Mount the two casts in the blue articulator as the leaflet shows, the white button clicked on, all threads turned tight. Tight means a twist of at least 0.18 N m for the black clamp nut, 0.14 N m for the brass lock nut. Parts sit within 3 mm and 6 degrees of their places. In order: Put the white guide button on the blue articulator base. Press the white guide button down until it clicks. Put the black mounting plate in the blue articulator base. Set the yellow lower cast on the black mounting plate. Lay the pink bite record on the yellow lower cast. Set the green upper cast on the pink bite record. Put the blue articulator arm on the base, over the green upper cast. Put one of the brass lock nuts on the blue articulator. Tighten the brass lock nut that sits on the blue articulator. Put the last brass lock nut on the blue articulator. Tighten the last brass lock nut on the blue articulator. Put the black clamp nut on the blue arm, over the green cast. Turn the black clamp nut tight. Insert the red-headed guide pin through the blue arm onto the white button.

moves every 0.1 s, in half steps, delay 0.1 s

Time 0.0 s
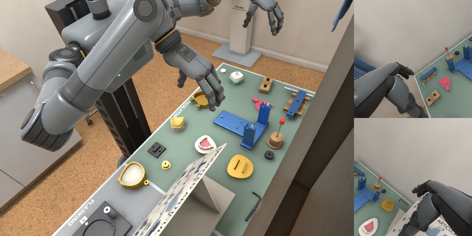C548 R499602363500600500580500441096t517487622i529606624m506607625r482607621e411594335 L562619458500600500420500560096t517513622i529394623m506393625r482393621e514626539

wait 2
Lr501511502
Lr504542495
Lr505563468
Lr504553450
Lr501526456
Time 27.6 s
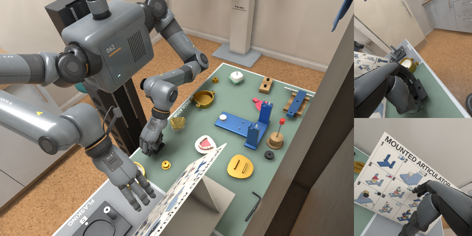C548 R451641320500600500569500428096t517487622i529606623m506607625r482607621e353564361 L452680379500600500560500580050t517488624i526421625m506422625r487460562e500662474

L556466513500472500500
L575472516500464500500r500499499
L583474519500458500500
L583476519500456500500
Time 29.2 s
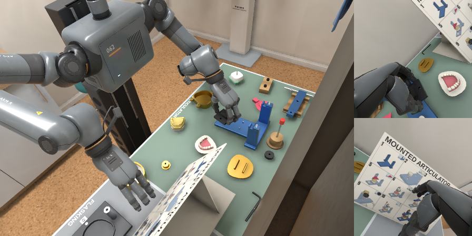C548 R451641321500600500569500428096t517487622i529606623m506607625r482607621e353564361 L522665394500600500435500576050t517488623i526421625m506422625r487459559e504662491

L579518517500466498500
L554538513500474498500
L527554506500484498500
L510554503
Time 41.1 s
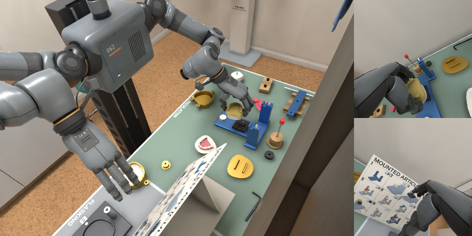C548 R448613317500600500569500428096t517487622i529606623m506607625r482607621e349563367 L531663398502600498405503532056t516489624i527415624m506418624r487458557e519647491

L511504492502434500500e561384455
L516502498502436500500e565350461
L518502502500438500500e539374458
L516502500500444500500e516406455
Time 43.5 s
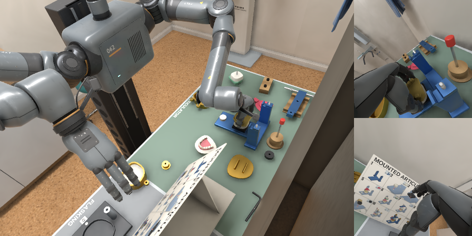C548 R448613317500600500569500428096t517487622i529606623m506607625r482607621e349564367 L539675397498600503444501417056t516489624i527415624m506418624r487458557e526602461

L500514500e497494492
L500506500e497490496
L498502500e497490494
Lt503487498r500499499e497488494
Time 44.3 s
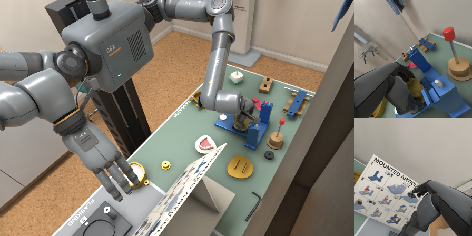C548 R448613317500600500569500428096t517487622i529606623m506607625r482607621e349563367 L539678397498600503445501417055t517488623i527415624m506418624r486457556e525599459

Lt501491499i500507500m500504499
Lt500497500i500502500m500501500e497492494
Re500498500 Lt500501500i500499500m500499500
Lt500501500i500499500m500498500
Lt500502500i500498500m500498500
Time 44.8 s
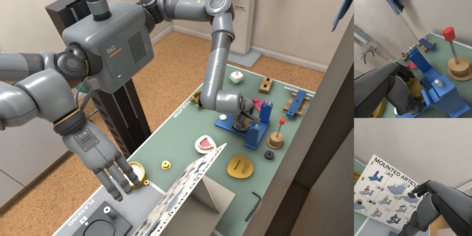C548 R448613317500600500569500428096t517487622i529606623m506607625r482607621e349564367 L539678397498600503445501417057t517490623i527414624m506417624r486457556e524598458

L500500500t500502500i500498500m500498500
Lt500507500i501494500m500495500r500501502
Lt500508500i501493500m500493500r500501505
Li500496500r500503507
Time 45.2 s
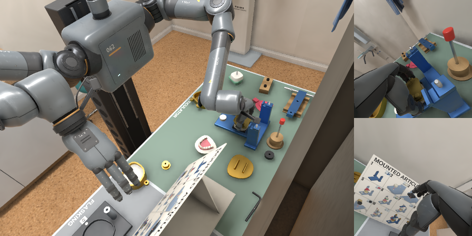C548 R448613317500600500569500428096t517487622i529606623m506607625r482607621e349563367 L539678397498600503445501417063t517492623i527411624m506414624r486457557e524597458

Li500501500r500502507
L500490500i500502500r500501505
L500472500r500500503e495468497
L500448500r500500502e491442495
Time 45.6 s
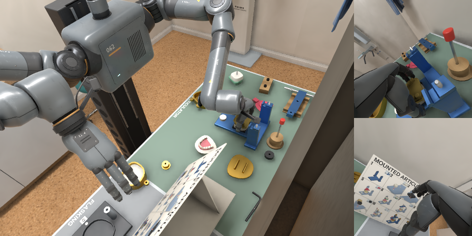C548 R448613317500600500569500428096t517487622i529606623m506607625r482607621e349563367 L539678397498600503445501417074t517499623i528408624m506408624r487460565e524597458

L498424502502500500500e483418496
L498410502e478412499
L500406500e472414502
L500416500e468422500
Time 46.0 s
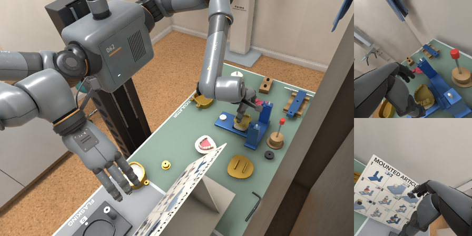C548 R448613317500600500569500428096t517487622i529606623m506607625r482607621e349563367 L539662397498600503445502417074t517499623i528408624m506408624r487460566e521581458

L500434500e474442502
L500458502e486468504
hold
L502496500
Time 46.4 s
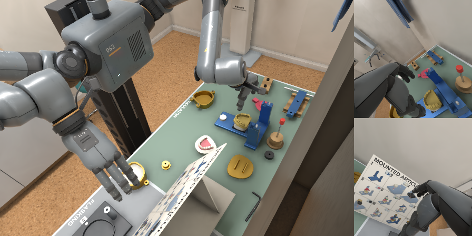C548 R448613317500600500569500428096t517487622i529606623m506607625r482607621e349563367 L539648397498600503445501417074t517499623i528408624m506408624r487460567e516568458

hold
hold
L498500500 B497500500
B485500500
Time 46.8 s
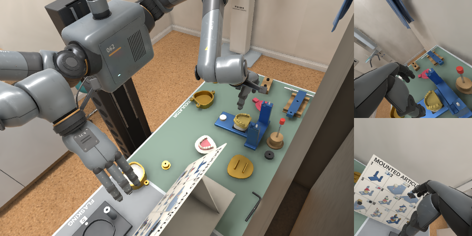C548 R448613317500600500569500428096t517487622i529606623m506607625r482607621e349563367 L539647397497600504445502417074t517499623i528408624m506408624r487460567e516568458

B469500500
B457500500
B454500499
B458500499
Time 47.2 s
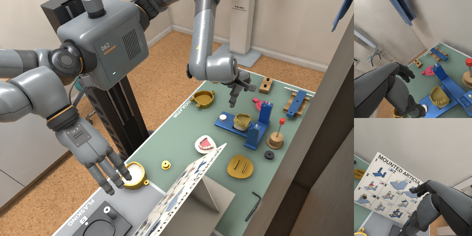C548 R440614323500600500569500428096t517487622i529606623m506607625r482607621e340563374 L531648403497600504445502417074t517499623i528408624m506408624r487460567e506568465

B470500499
B486500500
hold
hold
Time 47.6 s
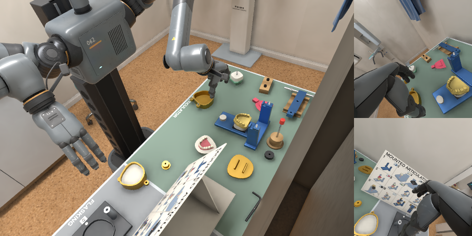C548 R426612332501600499569499427096t517487622i529606623m506607625r482607621e328563382 L517646413498600503445502417074t517499623i528408624m506408624r487460567e495568473

hold
hold
hold
hold
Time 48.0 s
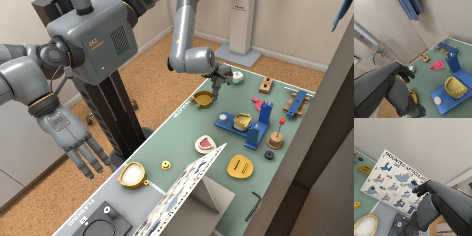C548 R428613331500600500569500428096t517487622i529606623m506607625r482607621e329563381 L519647412497600504445502417074t517499623i528408624m506408624r487460567e496568473

hold
hold
hold
hold
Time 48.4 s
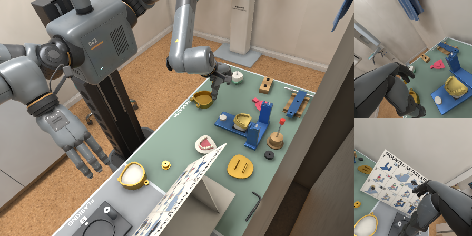C548 R428613331500600500569500428096t517487622i529606623m506607625r482607621e329563382 L519647412498600504445502417074t517499623i528408624m506408624r487460567e496568473

Lt500501500i500498500m500504500
Lt500505501i501494501m500521493
Lt500510500i501490500m500538477
Lt500512498i501490499m500539460
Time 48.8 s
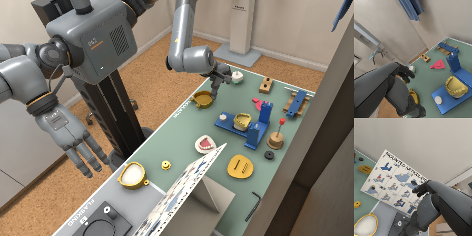C548 R428613331500600500569500428096t517487622i529606623m506607625r482607621e329563382 L519647412498600504445502417074t517501624i528405625m506415623r487460567e496568473

Li501493499m500526464
Lm500511478
Lm500503492
Lt500501500m500502494
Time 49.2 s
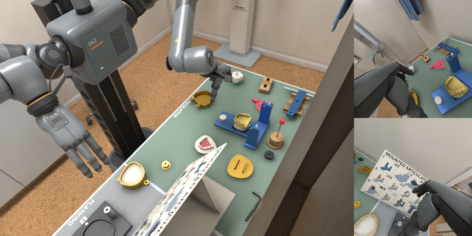C548 R428613331500600500569500428096t517487622i529606623m506607625r482607621e329563382 L519647412498600504445502417070t517512622i529395624m506455582r487460567e496568473

Lt500496501i500501500m500500495
L511506507t500486502i499507501m500500496
L528514516500502500500t500482502i499511501
L550524529500504498500t500485501i499509500
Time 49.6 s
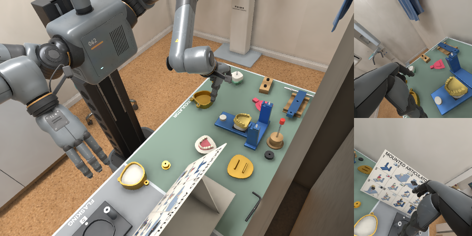C548 R428613331500600500569500428096t517487622i529606623m506607625r482607621e329563382 L520648412498600504445502417063t517508623i528401626m506456576r487460567e496568473

L570532541500506498500t500488500
L583540547500510498500t500488500i500505499
L590542550499510496500t500486500i499508499e523516535
L588544551497510496500t500489500i499509499e521516534
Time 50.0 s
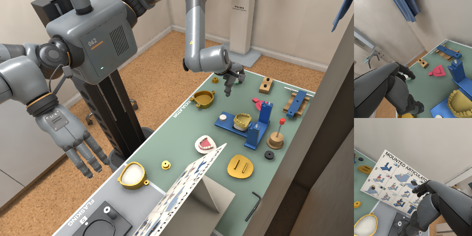C548 R428613331500600500569500428096t517487622i529606623m506607625r482607621e329563382 L534654420499600504440502420040t517490624i527411626m506456575r487460567e501572479

L585546547497510496500i499510500e520522532
L579556544499510496500t500501500i499512500e519530524
L568564539500510498500t500501500i500505500
L546560526500506498500t500499500i500506500
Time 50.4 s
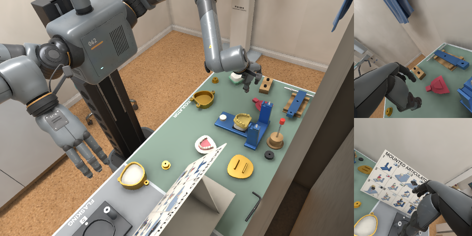C548 R428613331500600500569500428096t517487622i529606623m506607625r482607621e329563382 L553665431501600503435503424024t517480624i526423625m506456575r487460567e506577486

L519550509t500494499i499506499m500500499
L504532499t500500499i500501500
L500514498t500499500i500501500
L498504500i500499500
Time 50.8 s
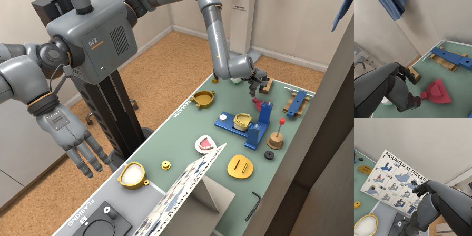C548 R428613331500600500569500428096t517487622i529606623m506607625r482607621e329563382 L559676434502600503433504426018t517478623i526430625m506456575r487460567e508584486

Lm500500501
hold
hold
L500518502
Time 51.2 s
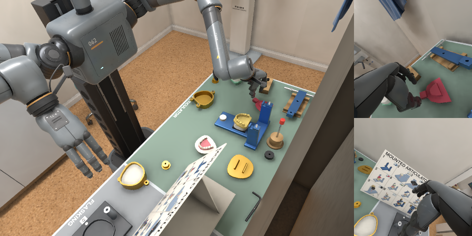C548 R428613331500600500569500428096t517487622i529606623m506607625r482607621e329563382 L559677434502600503433504426019t517478624i526429625m506456575r487460567e508584486

L503536506498502500500
L503546504
L502546502e500524486
L502536500
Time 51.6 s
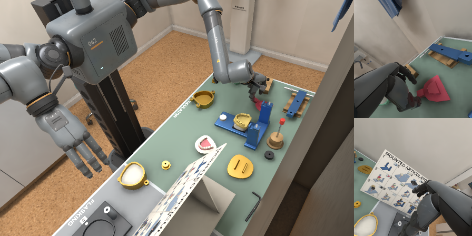C548 R428613331500600500569500428096t517487622i529606623m506607625r482607621e329563382 L560683435502600502432503427019t517478624i526429625m506456575r487460567e508588485

L500522500
L500510500
L498508502
Lt500501500
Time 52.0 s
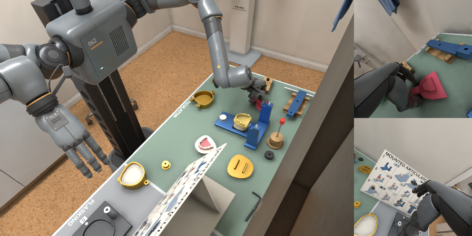C548 R428613331500600500569500428096t517487622i529606623m506607625r482607621e329563382 L560688435502600502432503427019t517478623i526429625m506456575r487460567e508590483

hold
Lt500498500i500502500
L500504502t500496500i499504500
L500500502
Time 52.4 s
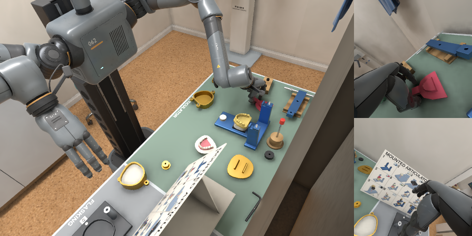C548 R428613331500600500569500428096t517487622i529606623m506607625r482607621e329563382 L560688435502600501432503427019t517478623i526429625m506456575r487460567e508590484

L500498502t500496500i500504500
Lt500496500i500504500
Lt500496500i500504500
Lt500496500i500504500
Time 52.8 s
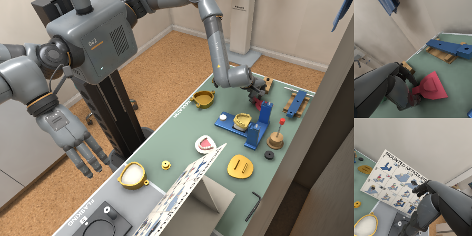C548 R428613331500600500569500428096t517487622i529606623m506607625r482607621e329563382 L560688435502600502432503427012t517474623i525434625m506456575r487460567e508590484

Lt500496500i500504500
Lt500496500i500504500
L500496500t500496500i500504500
L500478500i500503499m500500499
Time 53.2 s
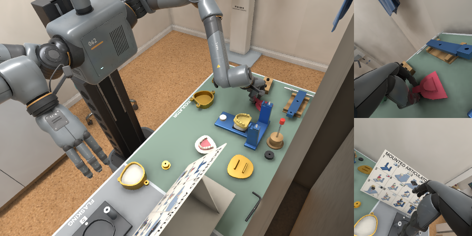C548 R428613331500600500569500428096t517487622i529606623m506607625r482607621e329563382 L560688435502600502432503427006t517470624i525438625m506456575r487460567e508590484

L500452500t501491498i499509497m500500497r500499498
L498420500500498500500t502486495i499514494r500500497e495450519
L496400499500496500500t502485495m500500497e490440515
L484388486500490500500t503484495i499516494m500500497r500500497
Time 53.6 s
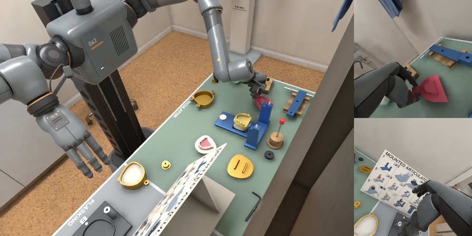C548 R428613331500600500569500428096t517487622i529606623m506607625r482607621e329563382 L560678435502600502432503426004t516468624i525440625m506456573r487459565e508584486

L470392474502484500500i499515495m500500497r500500497
L454410456502480500500m500500497
L440430442500480500500m500500497r500500497
L428458429500478500500e471492437
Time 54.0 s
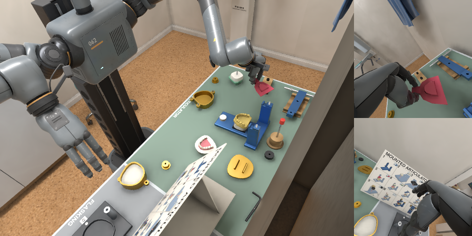C548 R428613331500600500569500428096t517487622i529606623m506607625r482607621e329563382 L554655429503600502441503419003t515468623i525440625m506456569r487460561e504573485

L423484422502478500500m500500497r500499497e467510424
L423510424502480500500e467524422
L428532431500480500500t505485495i499515494m500500497r500499498e468534428
L447558449500482500500
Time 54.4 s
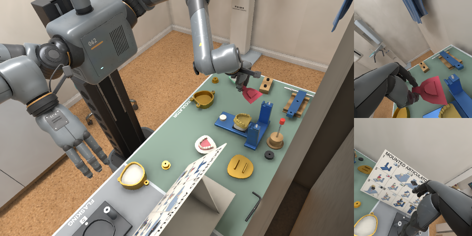C548 R428613331500600500569500427096t517487622i529606623m506607625r482607621e329563382 L537650413503600503454504411003t515468623i525440625m506456566r487459558e498575471

L470578470500486500500
L486572486498492500500m500499499r500499499
L495550497
L500528500
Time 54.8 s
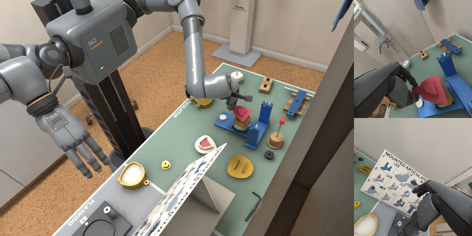C548 R428613331500600500569500427096t517487622i529606623m506607625r482607621e329563382 L529664405503600504464504407003t516468623i525441625m506455564r487458557e494586460

L500514502
L500506502
hold
hold
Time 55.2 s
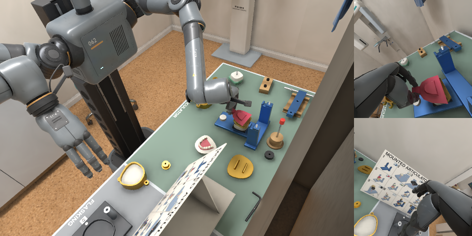C548 R428613331500600500569500428096t517487622i529606623m506607625r482607621e329563382 L529669405503600503464504407004t516468623i525441625m506455564r486458556e494588460

L500500500
hold
hold
L500502500497494494500
L500504498493490491500
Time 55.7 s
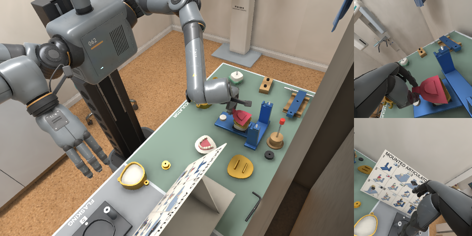C548 R428613331500600500569500428096t517487622i529606623m506607625r482607621e329563382 L529669405503600503465504406004t516468623i525441625m506455564r486458556e494588460

L500504498492490489500
L496506501492490489500e493486493
L490512499495490491500e461464469
L496508499494490489500e433448451
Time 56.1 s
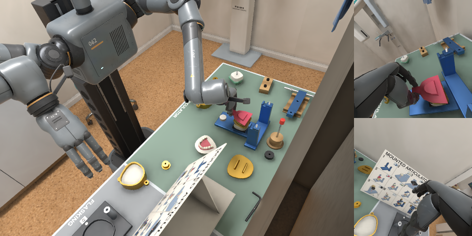C548 R428613331500600500569500427096t517487622i529606623m506607625r482607621e329563382 L529671405511599498473501404004t516468623i525441625m506455564r486458556e493587460

L504502497495492491500e449466465
L504506499
L502510502
L502508502
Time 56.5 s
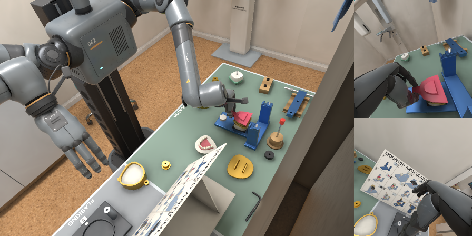C548 R428613331500600500569500427096t517487622i529606623m506607625r482607621e329563382 L529672404517599496477499403004t516468623i525440625m506455564r486458556e484580453

hold
hold
L500502500
hold
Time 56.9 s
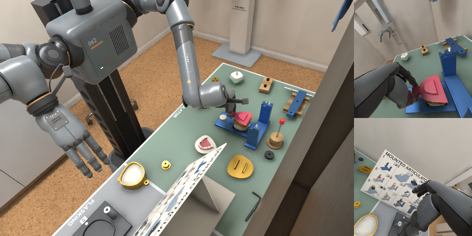C548 R428613331500600500569500428096t517487622i529606623m506607625r482607621e329563382 L529673404516599496477499403004t516468623i525441625m506455564r486458556e484581453

hold
Lt506484496
Lt504488497i499512496
L500500500t501496499i499504499
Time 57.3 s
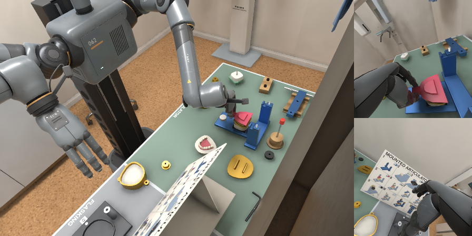C548 R428613331500600500569500428096t517487622i529606623m506607625r482607621e329563382 L529673404516599495477499403004t516468623i525441625m506455564r486458556e484581453

Lt499500500i500499500
Lt500501500i500499500
Lt500502500i500498500
L500498500t500502500i500498500
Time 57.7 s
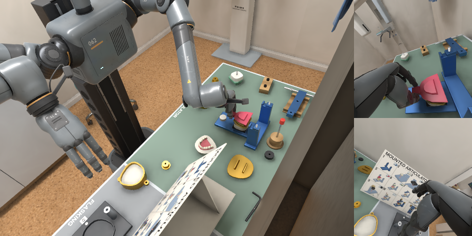C548 R428613331500600500569500428096t517487622i529606623m506607625r482607621e329563382 L529673404516599496477499403007t515470624i525439625m506455564r486458556e484581453

Lt501506500i501494500m500501502r500501502
Lt501507500i501492500m500501505r500501505
L500500502m500500506r500501505
Lm500500506r500501506
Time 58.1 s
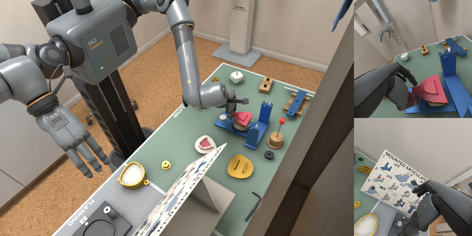C548 R428613331500600500569500428096t517487622i529606623m506607625r482607621e329563382 L529672404516599496477499403015t516476624i525432625m506456567r487459560e484581453

L500498500m500500506r500501505
L500484500m500501505r500501504
L500464500r500500503
L500438500
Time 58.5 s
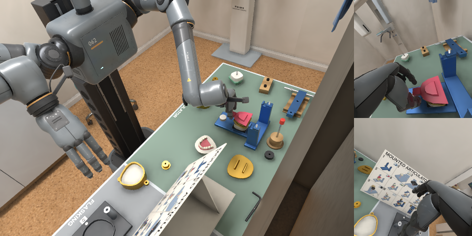C548 R428613331500600500569500428096t517487622i529606623m506607625r482607621e329563382 L529670404516599496477499403018t516478624i526430625m506456574r487460565e484580453

L500420500e490452514
L498412502e488450516
L500414502e490456517
L500430500
